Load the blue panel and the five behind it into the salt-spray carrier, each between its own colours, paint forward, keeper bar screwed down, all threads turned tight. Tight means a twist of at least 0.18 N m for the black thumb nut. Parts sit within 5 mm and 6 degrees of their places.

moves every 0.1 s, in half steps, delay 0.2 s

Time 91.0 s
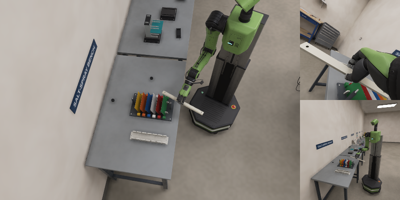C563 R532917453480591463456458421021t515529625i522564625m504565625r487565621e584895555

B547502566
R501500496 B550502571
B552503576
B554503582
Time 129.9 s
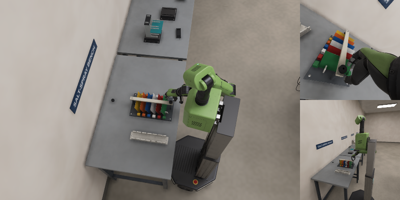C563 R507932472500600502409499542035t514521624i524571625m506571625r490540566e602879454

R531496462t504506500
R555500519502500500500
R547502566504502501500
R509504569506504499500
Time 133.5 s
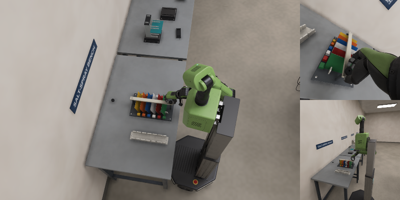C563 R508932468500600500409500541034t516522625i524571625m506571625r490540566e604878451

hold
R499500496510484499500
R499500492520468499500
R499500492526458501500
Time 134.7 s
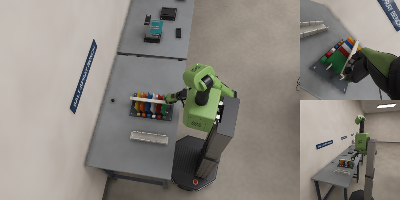C563 R508932468498598520401496513022t515526625i524564626m506564626r490540566e605877447

Rt504533487i498486495m499487493
Rt504535485i498484494m499485492r500500497
R498498500498502500500m499484493r500500497
R498498502490514501500t503533486i497484494r500500497
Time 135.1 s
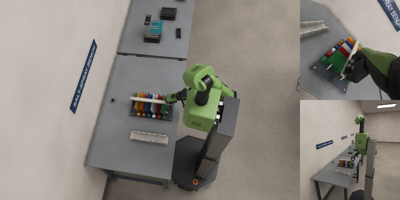C563 R508932467498598520401496513019t515530624i524563625m506564625r490540563e605877447

R499498504480528503500r500500497
R499498506474540501500t503529488i497486495m500485493r500500497
R499498506472544500500t504527490i498488496m500487494
R499498506471546498500t505530488i497487495m500485493r500501497
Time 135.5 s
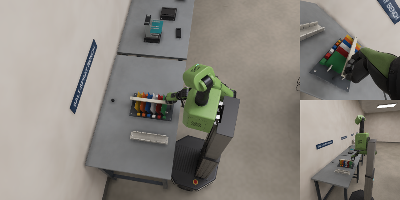C563 R508932467500600508405497530018t513530624i524562625m506564625r490540559e605878449

R499500508473548497500t507533486i497486494m499483492
R501500508475546495500t509533486i497486495
R503500506481538494500t507526491i498490497m499487496r500501500
Rt502509498i500497499m500496499r500500501
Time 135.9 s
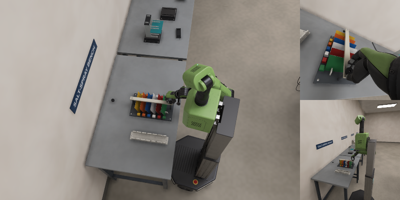C563 R508932467500599489419507559018t511530624i524561625m506564624r490541557e601880451

R504500503500502498500t500499500i500502500m500501501
R504500499508484501500t501499500i500503500m500502501
R504500497516468502500t500498499i500504500m500503500
R503500494529446504500t500497499i500504500m500504500
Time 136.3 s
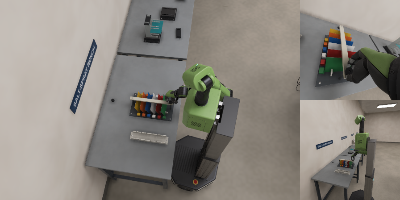C563 R508932468501599487422509562022t511527625i524563625m507566625r490541557e601880451

R501500492539434503500t502494500i500507500m500507500r500499504
R501500492540438501500m500504500r500499506
R501500492534450500500t503505500i500496500m500496500r500499508
R501502494520472499500t502506500i500496500m500496500
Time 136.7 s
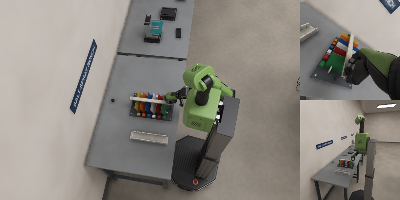C563 R508932468500599511403497526034t513522624i524570625m507572625r490540561e605878449

Rm500496500
Rt501504500i499496500m500496500
R500500500498502500500t501499500m500496500
R500500502490514501500i500498500m500496500
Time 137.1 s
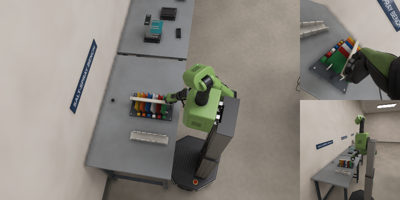C563 R508932467498598520401495513024t514527624i524565625m507566625r490540566e606877447

R501500504480528501500t501501500m499500500
R501500504472540502500t501514497i499494498m499495498r500501498
R501500506470546500500t503527491i498488496m499489495r500500497
R499498506471546498500t504533487i497484494m499484493r500500497
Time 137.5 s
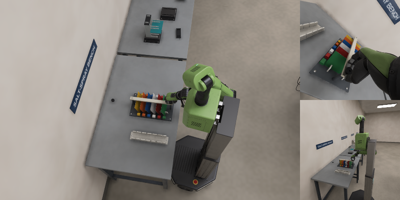C563 R508932467499600508405497530022t515528624i524564625m506565625r490540566e605878449

R499498506475546495500t504528489i498486495m500486494r500500497
R499500508477544495500t505530488i497485495m500484493r500500497
R501500508481538496500t505523491i498490496m500488495r500500498
Rt503509498i499498499m499496499r500500501
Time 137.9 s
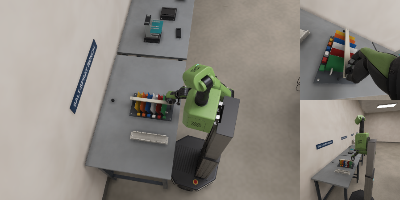C563 R508932467501599488419508559018t511530624i524560624m507564624r490540562e601880451

R504500503500500498500t502500500i500503501m498501501r500500502
R504500501508482501500t503499500i500504501m499502501
R504500499516466502500t503498500i500504500m499503500
R501498496529448504500t501497500i500504500m500504500
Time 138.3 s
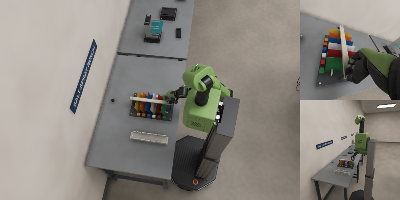C563 R508932468501599487422509561022t511527624i524563625m506566625r490540563e601880451

R501498492539434503500t501495500i500507500m500504500r500500502
R501500490540438501500t502496500
R501502492534450500500t502505500i500496500m501496500r500500503
R501502496520472499500t502506500i500496500
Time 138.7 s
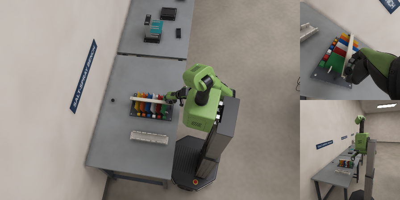C563 R508932468500599511403497525032t513523624i524570625m506570625r490540564e605878449

R500500498t501505500i500495500m500495500
Rt500504500i499495500m500495500
R500500500498502500500t500499500m500495500
R500500500490514501500i499500500m500498500
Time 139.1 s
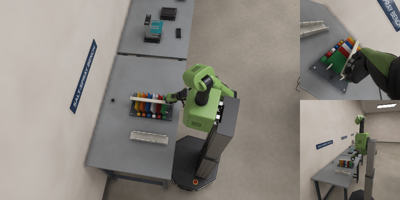C563 R508932468498598520401495513023t515527624i524565625m506565625r490540566e606877447

R500500502480530501500t501513497i499495498m499495498r500500499
R501500506472540500500t503526491i499489496m499490495r500500497
R501500506472544500500t504530489i498486496m499487494
R499498506471546498500t505530488i498486495m500486493r500500497
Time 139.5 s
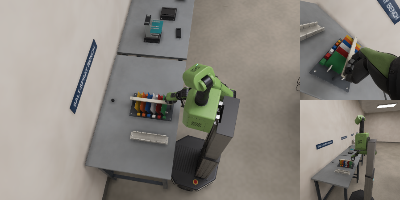C563 R508932467500600508405498530020t514529624i524563625m506564625r490540565e605878449

R499498506473546497500t507531487i497485495m499484493r500500497
R499500508477544495500r500500497
R501500508481538494500i498488495r500500497
R503500506488524498500t508532487r500500497
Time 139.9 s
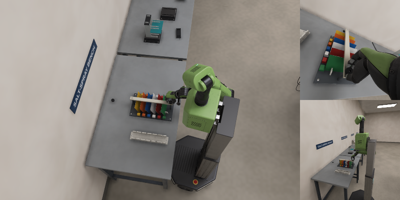C563 R508932467501599489419507558018t512530624i524561625m506564625r490540561e602880451

hold
Rt510532486r500501498
R504500503500502498500
hold
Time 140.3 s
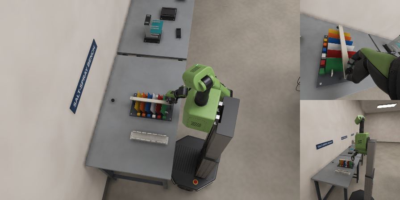C563 R508932468500599483426511566018t511529624i524560624m505564625r490541558e600880451

Rt510532486r500501499
Rt508525491i498492497m500487495
Rt502509498i499497499m500496499
R502498502t499499500i500501500m500501500r500499501
Rt499498500i500502500m500502500
R502496502502498500500t500497500i500503500m500503500
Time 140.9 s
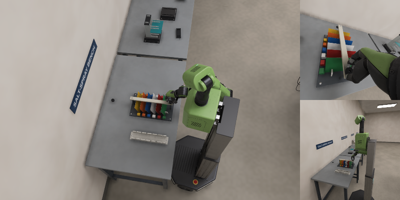C563 R508932468500599483426511567020t512528624i525561625m505565625r490542557e600880452

R502494502504492499500t500496500i500503500m500504500
R502490500508484499500t502488499i500512500m500511500r500499504
R502474500510482501500t503491500i500514500m500508500r500499506
R498456500510484501500i499510500m501505500r500499506
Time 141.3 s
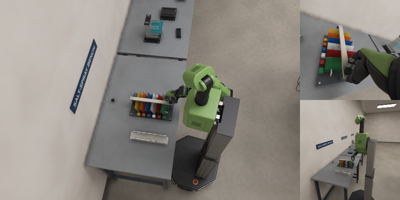C563 R508931468501599486423510563031t512523624i525567625m505571625r490541559e601880452

R488450514510490503500i499503500r500500504
R472454534513496504500t501500500
R455464556513502508500r500500502
R441470574511510511500r500500501
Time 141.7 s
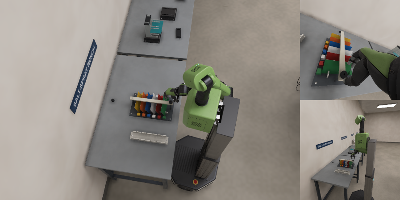C563 R506921472500600494418503557045t514517624i524577625m506576625r490540565e600879458

R436476583511514511500
R435476587511514511500
R437476589511514511500
R437476589511516511500
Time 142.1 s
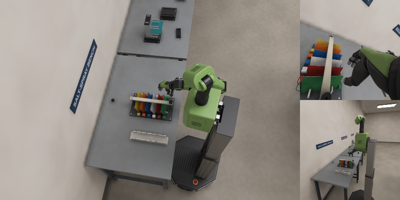C563 R493916488493600503423493563044t515517624i524577625m506576625r490540566e589881472

R437476589509516511500
R437476589509514511500
R439476591509514511500
R441476590508514511500
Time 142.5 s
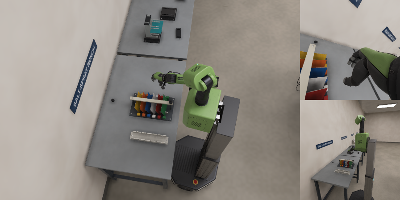C563 R479912506486598511431483570044t515517624i524577625m506576625r490540566e577881482

R441476590506514513500
R441476590506514511500
R441474590506512511500
R441474590506512511500
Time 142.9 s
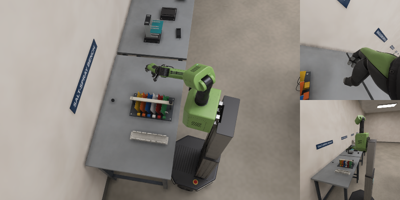C563 R467907525480597517441474576044t515517624i524577625m506576625r490540566e564880488

R441474592504512512500
R443474592504512512500
R447476586502510512500
R452478579501510510500
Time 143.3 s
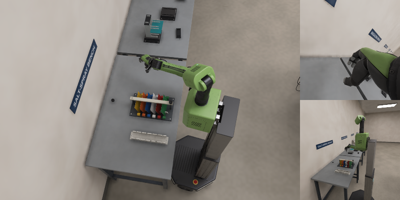C563 R454902543474594521450468580044t515517624i524577625m506576625r490540566e550877493

R464482561501506508500
R477486539501504506500
R490492519
hold
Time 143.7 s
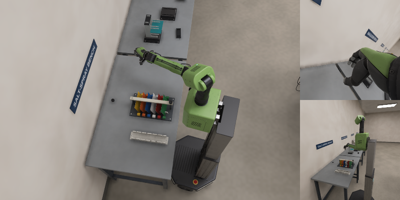C563 R445899556470593522456465583044t515517624i524577625m506576625r490540566e539874495

hold
hold
hold
hold
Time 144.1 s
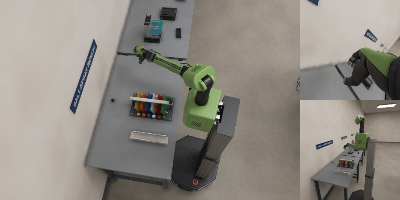C563 R445898557469592523456465583044t515517624i524577625m506576625r490540566e538873496

R500500498
R499500496
hold
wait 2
B500500504
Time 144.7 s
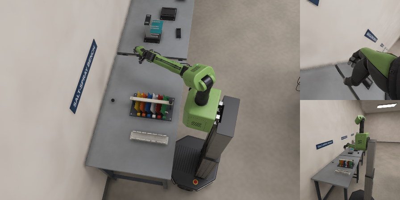C563 R445898557469592523456465583044t515517624i524577625m506576625r490540566e538873496

B500500515
B500500531
R496500499 B500500547
R496500497 B500500559
R496498497 B500500568
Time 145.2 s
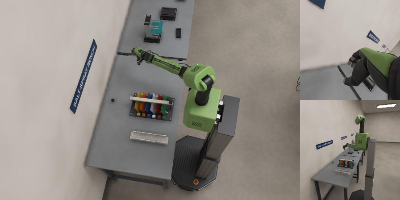C563 R436898550468592521451465580044t515517624i524577625m506576625r490540566e530873494

B500500573
R500498498 B500500574
B500500570
B500500562
